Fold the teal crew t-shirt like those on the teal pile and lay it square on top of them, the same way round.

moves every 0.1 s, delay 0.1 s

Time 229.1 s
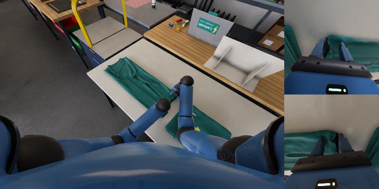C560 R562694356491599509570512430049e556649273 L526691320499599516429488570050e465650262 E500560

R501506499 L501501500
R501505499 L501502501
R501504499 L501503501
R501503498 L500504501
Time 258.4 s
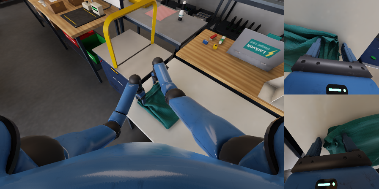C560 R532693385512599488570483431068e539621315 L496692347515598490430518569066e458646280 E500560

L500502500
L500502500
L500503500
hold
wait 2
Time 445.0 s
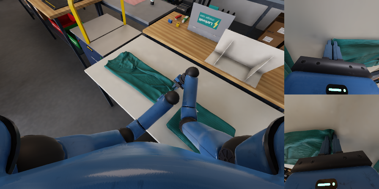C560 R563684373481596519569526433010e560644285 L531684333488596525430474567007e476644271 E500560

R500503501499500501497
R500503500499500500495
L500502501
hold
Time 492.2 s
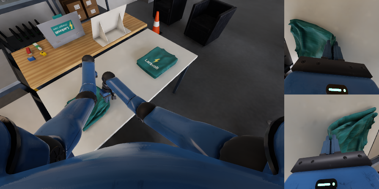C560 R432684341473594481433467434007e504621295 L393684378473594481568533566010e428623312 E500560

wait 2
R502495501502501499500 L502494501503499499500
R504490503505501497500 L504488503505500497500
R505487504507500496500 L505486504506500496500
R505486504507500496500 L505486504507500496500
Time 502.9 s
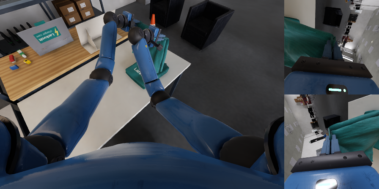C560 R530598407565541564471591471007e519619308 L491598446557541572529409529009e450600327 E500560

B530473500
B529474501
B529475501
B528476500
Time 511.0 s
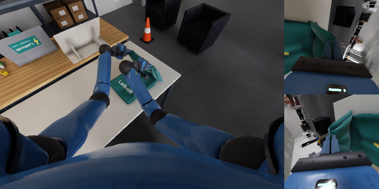C560 R512639387560555559461584462007e520634291 L474642427555554564539416538009e443626311 E500560

R491505491 L492504491499500500500
R491505491499500501500 L492504492499501501500
R492505491 L492505492499501501500
R492505492 L493505492
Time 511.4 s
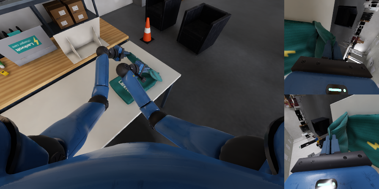C560 R508642383559556557460583461007e519635289 L470644423555556562540417539009e442628309 E500560

R492506492499500501500 L493505492499500500500
R492506492 L492504493
R492505492 L492505493499500501500
R493505492 L493505493499501501500
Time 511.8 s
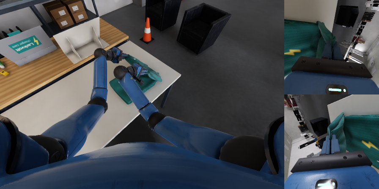C560 R504644380559558557459582460007e518636287 L467646420555557562541418540009e440630306 E500560

R493505493499500501500 L494505493499501500500
R494505494 L494504494499500500500
R496503496 L496502496
hold
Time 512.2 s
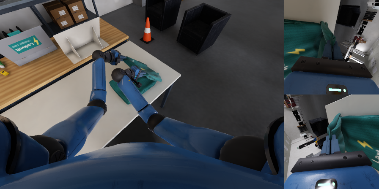C560 R501647377558559556458581459007e517636286 L464648417555558560542419541009e439632304 E500560

hold
hold
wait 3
R498502497 L498502498499500501500
R496504495499499501500 L496505496499501501500
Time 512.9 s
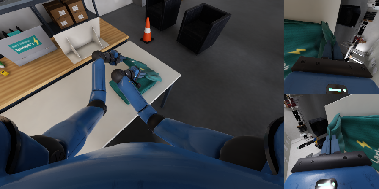C560 R501647376558559556458581459007e517636286 L464649417554558560542419541009e439632304 E500560

R494506494 L495507495
R494507493500500501500 L494507494499500501500
R493508493499501501500 L493507493499500501500
R493508492499500501500 L492508492499501501500
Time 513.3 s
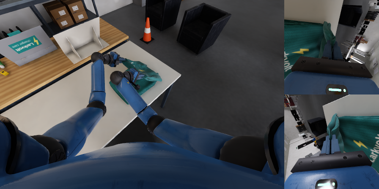C560 R498650374557560556457580458007e517637284 L462652415554560559543420542009e438633303 E500560

R492509492499500501500 L492509492498501501500
R492510492499500501500 L492509492
R492510492499500502500 L492509492499500501500
R492510491498500502500 L492509491498501501500
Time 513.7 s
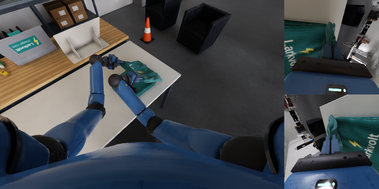C560 R495654371556561555456579457007e516637283 L458656412554562557544421543009e437635300 E500560

R491510491 L492510491498501501500
R491511491499500501500 L491510492498500501500
R491511491498500502500 L491510492498500501500
R491511491498500502500 L492510491498501501500
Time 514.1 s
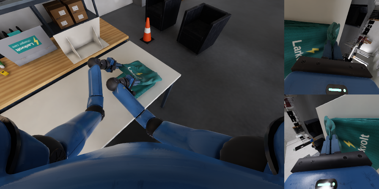C560 R491659367555564554455577456007e515638281 L455660408553564555546423545009e436637298 E500560

R492511491499500502500 L492511491498501501500
R492511491499500502500 L492511492498500502500
R492511492498500502500 L492510492498500502500
R492511492498500502500 L492510492498501502500
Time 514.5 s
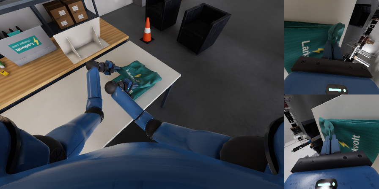C560 R488664363554566552452575454007e515638279 L451665405553566553548425546009e435638295 E500560

R492510492498500502500 L493510492
R492510492 L493510493498500501500
R493510493498500501500 L493509493498500502500
R494509493498500502500 L493508493498500502500
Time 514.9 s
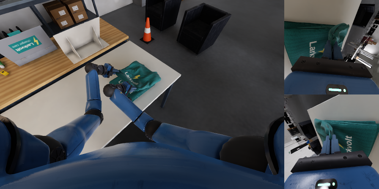C560 R484669360552569551451573452007e514638278 L448670401552569551549427548009e434639294 E500560

R494509494 L494508494498500501500
R494509494499499502500 L495508495498500501500
R494507495498499502500 L495507495498500502500
R496506495 L496506495
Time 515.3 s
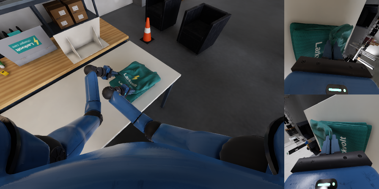C560 R481674357550571550449571450007e513638277 L445674399550571549551430550009e433640292 E500560

R498504497 L498503497
L499501499
hold
hold
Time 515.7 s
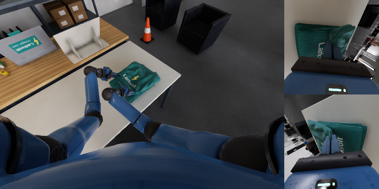C560 R480675356550572549449570449007e513638277 L444676398549572549552431550009e433640292 E500560

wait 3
R498501498500501501500 L499501498499501500500
R497503497 L497503497
R496504497 L496504496
R495504496 L495504495500500499500
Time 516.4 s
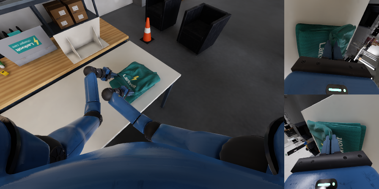C560 R479676355549572548448569450007e513638277 L443676397550572548552431550009e433640292 E500560

R495504495500500500500 L495504495
R495505494 L495505496
R495505495500500499500 L495505496
R496505495 L495505495501500500500
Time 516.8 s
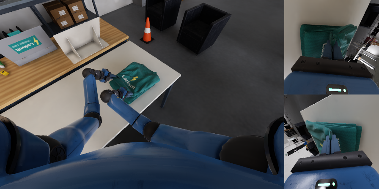C560 R477678354550572549448570450007e512638277 L441678395551572548551430550009e432641290 E500560

R496505495 L495505495
R496505495 L495505496
R496504496 L496504496
R497503497501500500500 L497503497
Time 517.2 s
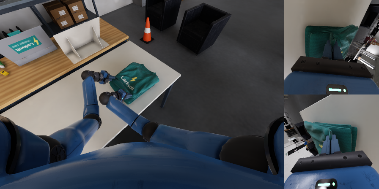C560 R476681352551571549449570450007e510637276 L439681393551571549551429549009e432642288 E500560

R498502498
hold
hold
hold
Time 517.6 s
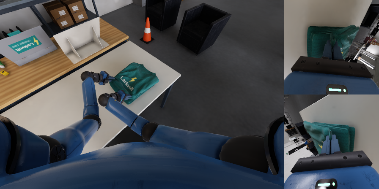C560 R474682351551571549449571451007e510637275 L438682393551571549551429549009e432642287 E500560

L500500499
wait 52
R500500500500500500525 L500499500500500500525
hold
R500499499
hold
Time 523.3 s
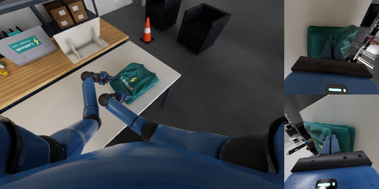C560 R475682351551571549449571451011e510637276 L438682393551571549551429549019e432642287 E500560

hold
L500500500
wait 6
L500499499
R498498498499500501500 L498498497
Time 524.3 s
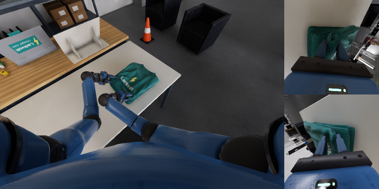C560 R475682351551571549449571451032e510637276 L438682393551571549551429549034e432642288 E500560

R496496496498500502500 L495497495500499500500
R495495495497500502500 L494495494499499501500
R495494494497500502500 L494494493
R494494493497500503500 L494494494498500502500
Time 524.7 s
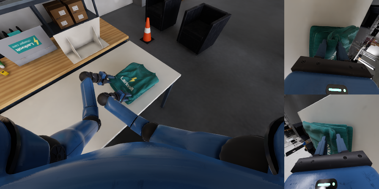C560 R473680349549574547447568449032e510637276 L436680391550572549551430550034e431643286 E500560

R494494494497500504500 L494494494497500502500
R494494494497499505500 L494493494497500503500
R494493494497499505500 L493494493497500504500
R494493494497498506500 L494494493496500504500
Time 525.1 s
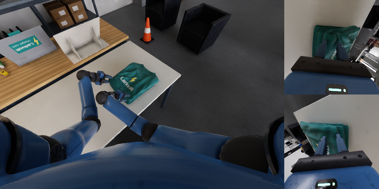C560 R470677346543579544444562445032e510637275 L433677388547576546554434553034e431643286 E500560

R495493495497498506500 L494493494496500504500
R496492495497499506500 L495492495496500504500
R496491496498499506500 L496492495496500504500
R497491497498498506500 L497491496497500504500
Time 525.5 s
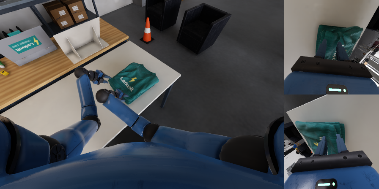C560 R468674344535584541439554441032e511639274 L431674385542581541557441557034e431643286 E500560

R498491497498498506500 L497490497497499504500
R498491497499498506500 L497489497498499505500
R498490498499499505500 L497490497498499505500
R498490498499499505500 L498490498498499504500
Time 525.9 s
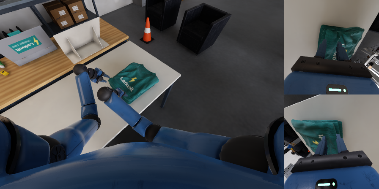C560 R467670343525588540437547438032e514640274 L429670384536585539561448560034e431642288 E500560

R498490498500498505500 L498490499499499504500
R499490499500498505500 L498490498500499504500
R499491499500499504500 L499491498500499503500
R500494499 L500494499
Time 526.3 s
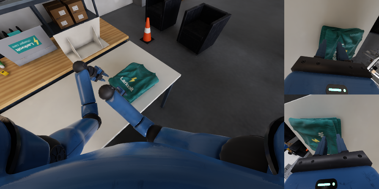C560 R466666342518590540435541436032e515641273 L428666383530587538563452561034e432642288 E500560

R500498500500500501500
hold
hold
hold
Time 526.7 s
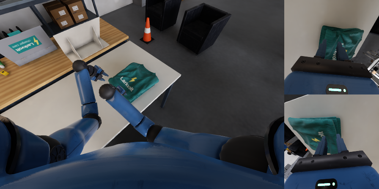C560 R466665342516590540434540436032e516641273 L428665383529588538563452562034e432642289 E500560

hold
B501499500
B504497500
B508495500
B513492500
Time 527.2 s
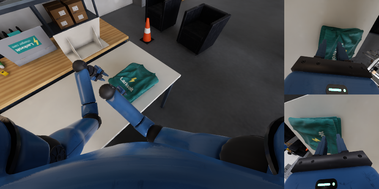C560 R466665342516590540434541436032e516641274 L428665383529588538563452561034e432642289 E500560

B518488500
B522485500
B526483500
B529481499
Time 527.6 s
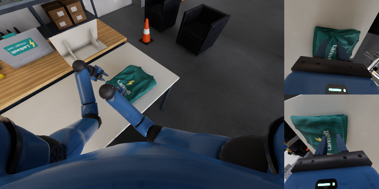C560 R466665342516590540434540436032e515641272 L428665383529588538563452561034e431642288 E500560

B531479499
B532478500
B534478500
B535477500
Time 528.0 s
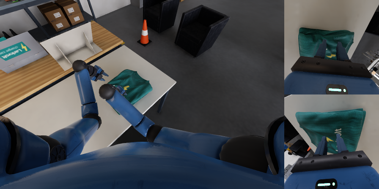C560 R466665342516590540434540436032e514641272 L428665383529588538563452562034e431642287 E500560

B536477500
B535477500
B534477500
B532478500
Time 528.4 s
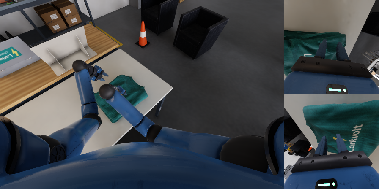C560 R466665342516590540434540436032e514641271 L428665383529588538563452562034e430642287 E500560

B530480499
B527482499
B523485500
B520487500
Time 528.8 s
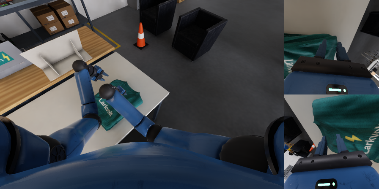C560 R466665342516590540434540436032e514641272 L428665383529588538563453562034e431642287 E500560

B516490500
B512492500
B507495500
hold
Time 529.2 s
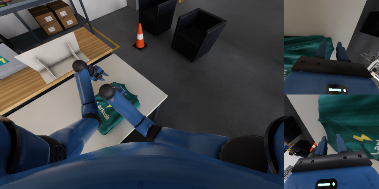C560 R466665342516590540434540436032e515641273 L428665383529588538563453562034e431642288 E500560

hold
hold
hold
hold
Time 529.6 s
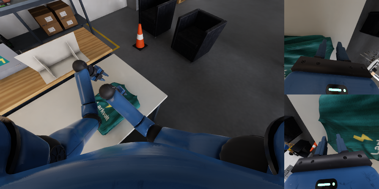C560 R466665342516590540434540436032e516641274 L428665383529588538563452561034e432642289 E500560

hold
R507502493499500502528 L499502502499500501526
R513503486499499503500 L496505502497500503500
R517504482498499504500 L495506502496500504500
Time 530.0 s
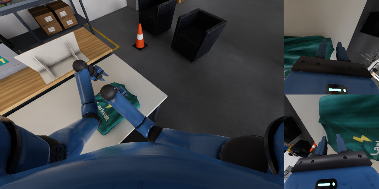C560 R468665340515591539434539436032e517642272 L428666383528589537563454562034e432641289 E500560

R518505481498499505500 L495506503496500504500
R518507481497499504500 L495508504496500504500
R517508481496500504500 L495510504495500504500
R517509482496500505500 L495510503494500505500
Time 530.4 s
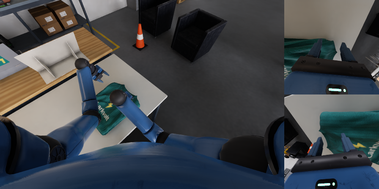C560 R475668332508593536432532433060e526647266 L425669385523592531566462565060e431639293 E500560

R517510483496500504500 L495510502494500505500
R516511483495500504500 L496511502494501505500
R516512483495500504500 L496512502494501505500
R516513484494501504500 L496512502494500505500
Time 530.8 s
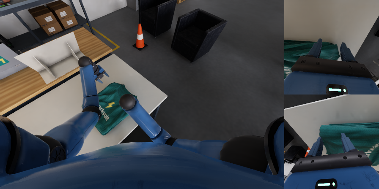C560 R483672324501595530430522432060e535651260 L423674386516596521569474567060e432637297 E500560

R514514485493501503500 L496512502494500505500
R512515487493500502500 L496513501493500505500
R509515490493500502500 L497513500494500505500
R505515493493501501500 L498513500495500504500
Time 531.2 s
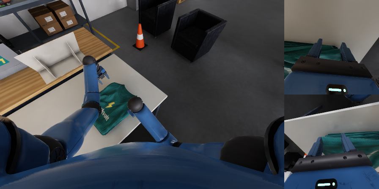C560 R489679318497598520429512430060e543652255 L421680387509599512571486569060e432633302 E500560

R503516496493501500500 L499513500495500504500
R502516498494500500500 L499513499496500503500
R502514499494500500500 L500513498497500503500
R501514498494500499500 L500512498497500503500
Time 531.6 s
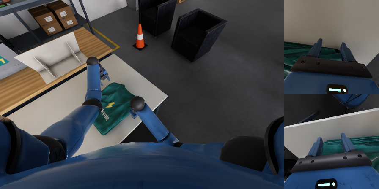C560 R490686316496599510429505430060e544653254 L421686386503600505571494570060e433631305 E500560

R500513498494500498500 L500511499497500502500
R500512499495500498500 L500510499498500501500
R500510500496500498500 L501510499498500501500
R500506500497500499500
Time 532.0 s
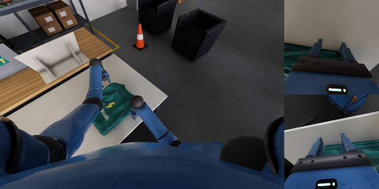C560 R490692316499600502429501430060e542652256 L421692386501600501571499570060e434629307 E500560

L500501500
hold
hold
R500500499
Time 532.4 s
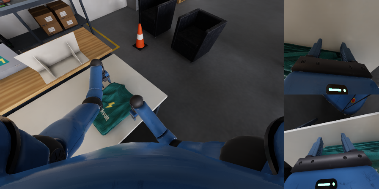C560 R490693316500600500429499430060e542652257 L421692386500600500571500570060e434629307 E500560

hold
hold
R499500499 L499500500
hold
R500500499
